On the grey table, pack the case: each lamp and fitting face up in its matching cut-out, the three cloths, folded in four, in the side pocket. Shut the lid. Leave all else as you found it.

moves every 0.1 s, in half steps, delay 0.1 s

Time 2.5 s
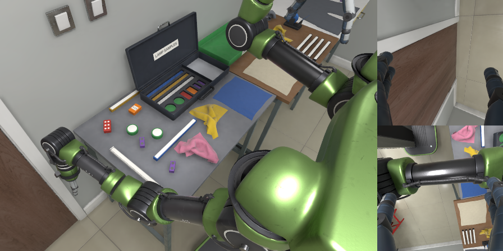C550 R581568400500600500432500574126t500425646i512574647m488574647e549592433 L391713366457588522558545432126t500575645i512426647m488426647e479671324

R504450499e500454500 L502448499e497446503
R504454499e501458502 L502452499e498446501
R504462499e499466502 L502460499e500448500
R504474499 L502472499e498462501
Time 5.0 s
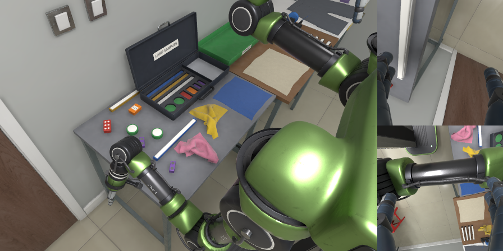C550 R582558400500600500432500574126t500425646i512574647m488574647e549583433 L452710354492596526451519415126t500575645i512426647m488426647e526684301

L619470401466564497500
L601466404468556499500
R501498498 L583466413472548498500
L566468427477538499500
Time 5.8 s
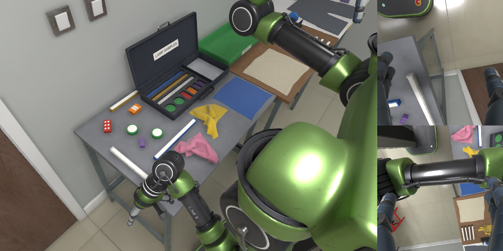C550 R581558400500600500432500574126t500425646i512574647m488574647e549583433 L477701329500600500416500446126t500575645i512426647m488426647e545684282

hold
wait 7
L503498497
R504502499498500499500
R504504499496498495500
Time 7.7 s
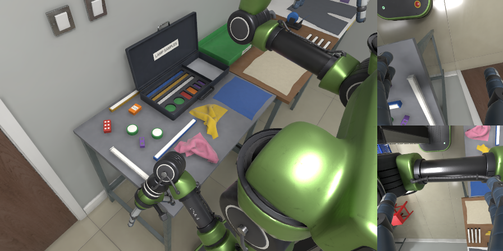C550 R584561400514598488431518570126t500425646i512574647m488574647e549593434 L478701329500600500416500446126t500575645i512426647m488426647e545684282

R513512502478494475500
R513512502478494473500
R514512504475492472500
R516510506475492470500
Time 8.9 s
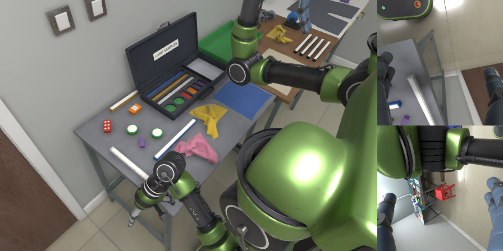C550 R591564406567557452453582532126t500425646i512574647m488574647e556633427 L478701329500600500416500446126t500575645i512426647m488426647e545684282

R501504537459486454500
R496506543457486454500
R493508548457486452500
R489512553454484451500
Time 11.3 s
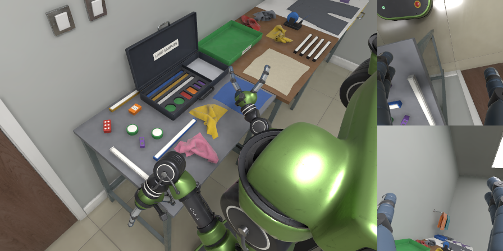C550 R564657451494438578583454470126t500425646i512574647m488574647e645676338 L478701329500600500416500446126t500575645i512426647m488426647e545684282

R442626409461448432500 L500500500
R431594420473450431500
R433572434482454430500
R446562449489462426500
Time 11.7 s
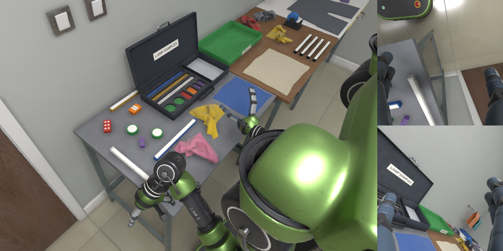C550 R554680436450468581561421506126t500425646i512574647m488574647e652670331 L478701329500600500416500446126t500575645i512426647m488426647e545684282

R467556464493468425500
R491556478494478423500
R518554491496488422500
R542548502498494421500
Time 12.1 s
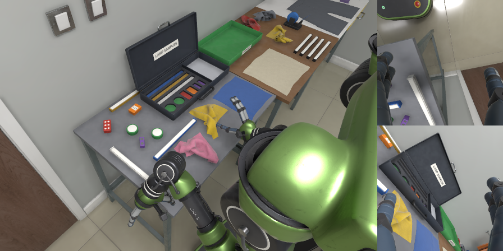C550 R548691430429500571518403518126t500425646i512574647m488574647e651671332 L478701329500600500416500446126t500575645i512426647m488426647e545684282

R561538516501500418500
R574526524508498414500
R574514531513488411500
R560506533517474416500
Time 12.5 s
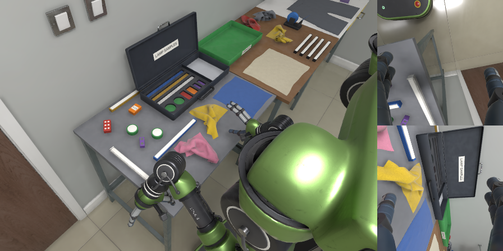C550 R559698432436532570469406515126t500425646i512574647m488574647e648673334 L478701329500600500416500446126t500575645i512426647m488426647e545684282

R538502531516464427500
R519502524513456438500
R509504518511452447500
R506504515509450452500
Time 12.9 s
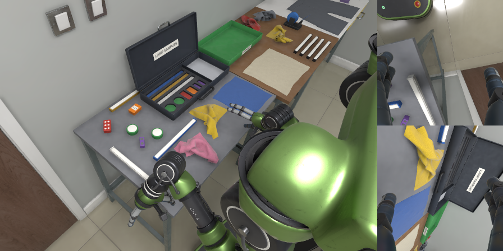C550 R565699436440553560431427496126t500425646i512574647m488574647e640677339 L478701329500600500416500446126t500575645i512426647m488426647e545684282

R508506512505452455500
R512506511504452457500
R515506510503454460500
R520504511503456460500
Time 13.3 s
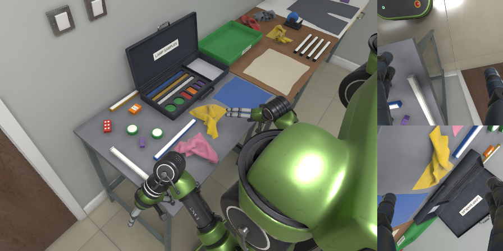C550 R567701438441568544419448472126t500425646i512574647m488574647e634680344 L478701329500600500416500446126t500575645i512426647m488426647e545684282

R524504510501458460500
R528504509499458461500
R529502508498460463500
R532500509498462465500
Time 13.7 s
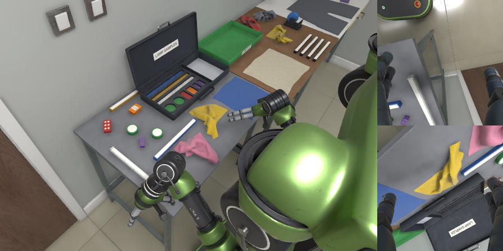C550 R571702440449581529419468450126t500425646i512574647m488574647e629682348 L478701329500600500416500446126t500575645i512426647m488426647e545684282

R534500509496466466500
R536498508496468466500
R536496508497468468500
R538496510495470470500
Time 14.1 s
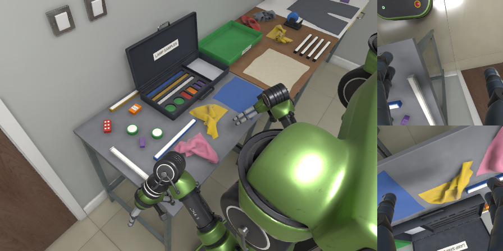C550 R577702441462591518427482435126t500425646i512574647m488574647e625683352 L478701329500600500416500446126t500575645i512426647m488426647e545684282

R538494510495472470500
R538494508494476473500
R535492506495478474500
R535492506495478476500
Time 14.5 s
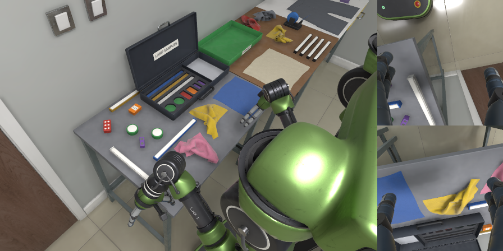C550 R584702443476597510436492424126t500425646i512574647m488574647e622684356 L478701329500600500416500446126t500575645i512426647m488426647e545684282

R533490505496480478500
R531490506496482480500
R526490505494484481500
R524492505495486483500
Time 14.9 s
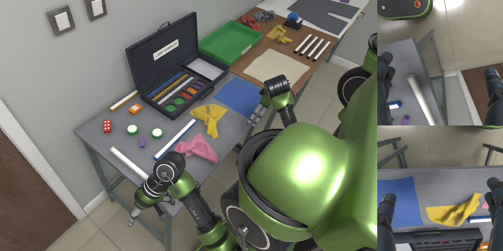C550 R589700444488599505445497417126t500425646i512574647m488574647e621685359 L478701329500600500416500446126t500575645i512426647m488426647e545684282

R522492504496488485500
R520494505497490488500
R518494503497490490500
R515494502498492492500
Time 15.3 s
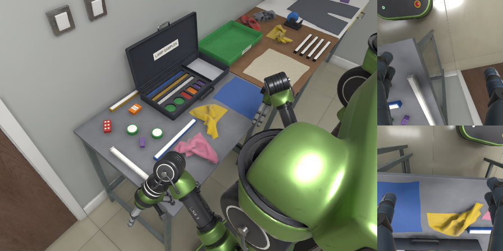C550 R593699445496600501451499413126t500425646i512574647m488574647e619685361 L478701329500600500416500446126t500575645i512426647m488426647e545684282

R513494500498494492500
hold
hold
hold
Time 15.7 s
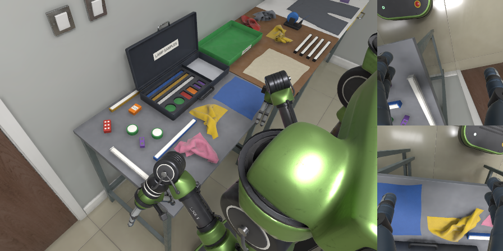C550 R595698445500600500454500411126t500425646i512574647m488574647e619685362 L478701329500600500416500446126t500575645i512426647m488426647e545684282

hold
hold
hold
R503498497
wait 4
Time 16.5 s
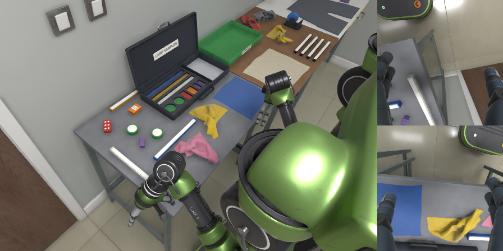C550 R595698445500600500454500411126t500425646i512574647m488574647e619685361 L478701329500600500416500446126t500575645i512426647m488426647e545684282

B503495503
B510484508
B517472513
B524462517
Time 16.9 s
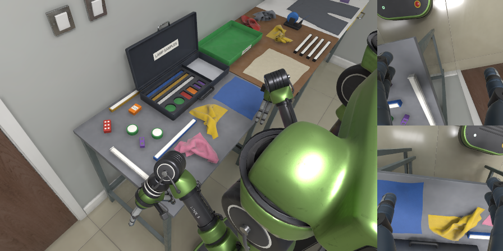C550 R594697450500600500456501410126t500425646i512574647m488574647e620685369 L479701332500600501417500444126t500575645i512426647m488426647e547684288

B529455521
B532450524
B532449525
B531451524
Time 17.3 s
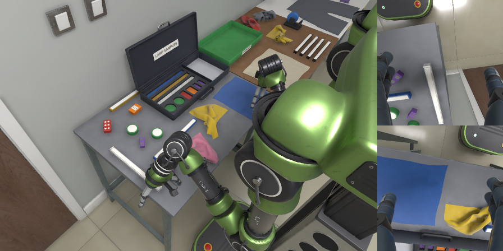C550 R591698477500600500462500407126t500425646i512574647m488574647e622685395 L485701351500600500421500438126t500575645i512426647m488426647e555684310

B528455522
B524462519
B518471514
B511483508
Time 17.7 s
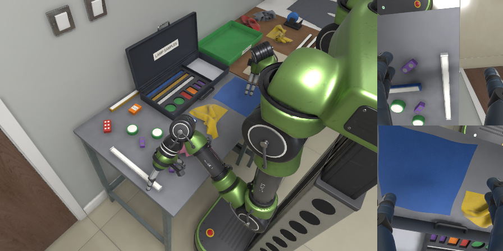C550 R587699496500600499468499405126t500425646i512574647m488574647e623685416 L488701364500600499425500434126t500575645i512426647m488426647e561684327

hold
hold
hold
hold
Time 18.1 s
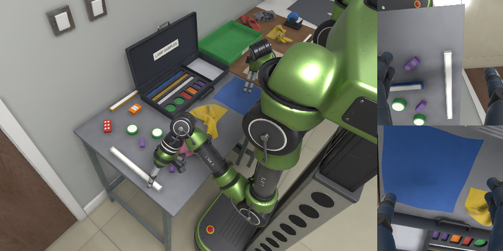C550 R586698497500600500468500405126t500425646i512574647m488574647e623685418 L488701364500600500425500434126t500575645i512426647m488426647e562684329

hold
hold
hold
hold
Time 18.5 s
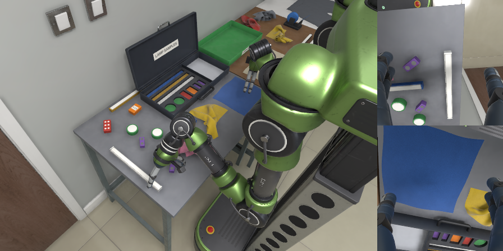C550 R586699498500600500468500405126t500425646i512574647m488574647e622685418 L488701365500600500425500434126t500575645i512426647m488426647e561684329

hold
B502500500
B510500500
B522500500
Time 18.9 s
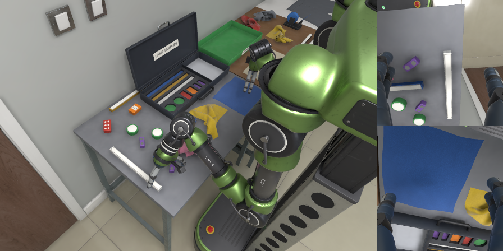C550 R586698498500600500468500405126t500425646i512574647m488574647e621685419 L487701365500600500425500434126t500575645i512426647m488426647e560684330

B535501500
B546501501
B552501501
B553501501
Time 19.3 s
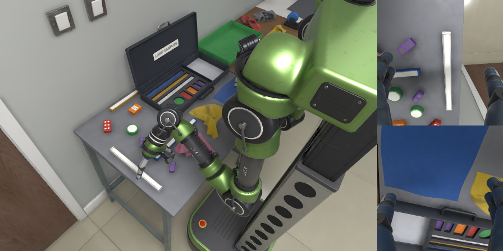C550 R570698509500600500468500405126t500425646i512574647m488574647e606685431 L472701377500600500425500433126t500575645i512426647m488426647e545684341

B550501500
B542500500
B531500500
B519500500
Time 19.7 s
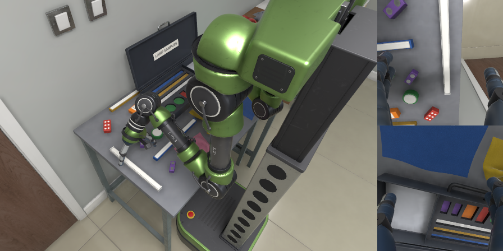C550 R555699521501600499468500405126t500425646i512574647m488574647e592685442 L456701389500600500425500433126t500575645i512426647m488426647e531684352

hold
hold
hold
hold
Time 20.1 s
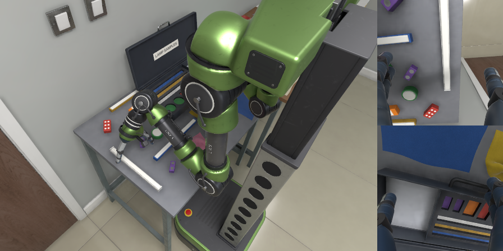C550 R555698521500600500468500405126t500425646i512574647m488574647e590685443 L456701389500600500425500433126t500575645i512426647m488426647e530684353

hold
hold
hold
hold
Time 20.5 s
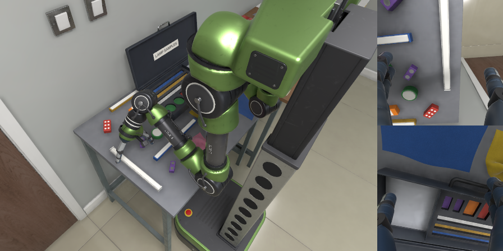C550 R554698522500600500468500405126t500425646i512574647m488574647e590685443 L455701389500600500425500433126t500575645i512426647m488426647e529684353

hold
L501502498t500493500i500507500m500507500
L499506498500498500500t500488500i500512500m500512500
L498510499t500488500i500512500m500511500
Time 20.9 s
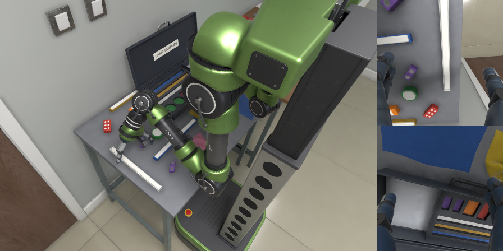C550 R554698522500600500468500405126t500425646i512574647m488574647e590685443 L455701389500600500426500433119t500569646i512433647m488433647e529684353

L499514498500496500500t500489500i500511500m500511500
L499516496500496500500t500489500i500511500m500511500
L499518496500496500500t500489500i500511500m500511500
L499520496500496500500t500489500i500511500m500511500
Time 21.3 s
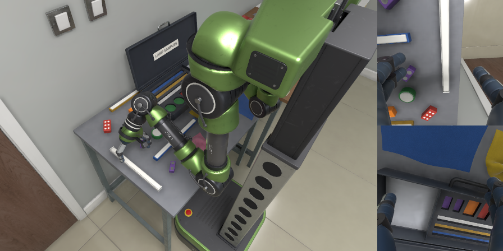C550 R554698522500600500468500405126t500425646i512574647m488574647e590685443 L455704389500600500427500432091t500555646i512447647m488447647e530684353

L497520497501494502500t500489500i500511500m500511500
L497520497t500489500i500511500m500511500
L497520497500494500500t500489500i500511500m500511500
L499520496t500489500i500512500m500512500
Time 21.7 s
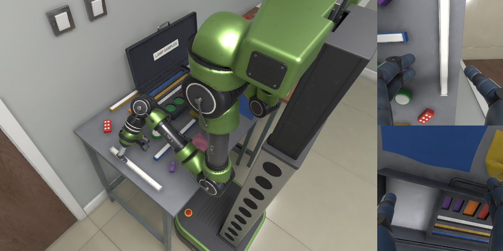C550 R554698522500600500468500405126t500425646i512574647m488574647e590685443 L454708389500600500429500429065t500541646i512460647m488459647e531684352

L499518496500496500500t500497500i500502500m500502500
L499520496500496500500t500493499i500506499m500506499
L499520496500494500500t500496500i500504500m500504500
L499520496t500493499i500505499m500505499
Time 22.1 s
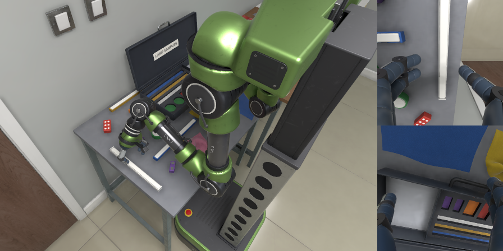C550 R554698522500600500468500405126t500425646i512574647m488574647e590685443 L454711388500600500431500427050t500533645i512467646m488467646e531684352

L499520496502494501500t500485496i500512498m500512498
L499520496t500497500i500503500m500503500
L497520497500494500500t500503501i500499501m500500501
L498518499i500496501
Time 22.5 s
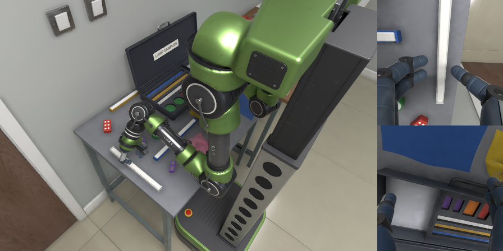C550 R554698522500600500468500405126t500425646i512574647m488574647e590685443 L453715388500600500433500425038t500527645i512472646m488472646e532684352

L498518499500494500500
L499520496m500499500
L499520496500496500500
L499520496500496500500
